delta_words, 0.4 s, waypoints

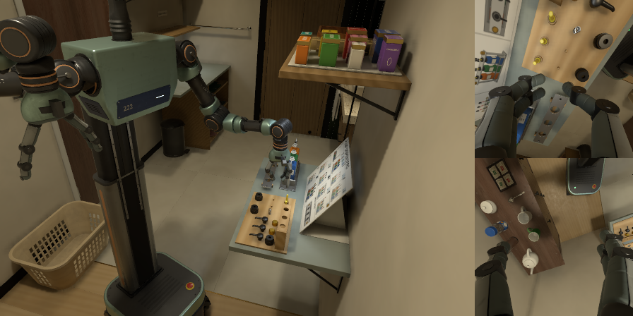R -357 332 554, 0 100 0, 57 0 82, 126, tips 0 -75 146, 12 74 147, -12 74 147. L 198 741 1107, 4 100 1, -100 4 -8, 24, tips 0 21 146, 12 -20 147, -12 -20 147. Base. Camera 882, 1 51 86, 100 -3 0

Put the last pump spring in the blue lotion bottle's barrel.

R near 1 L left 41 down 72 near 91 cw 5t500500500i500500500m500499500 B500500500
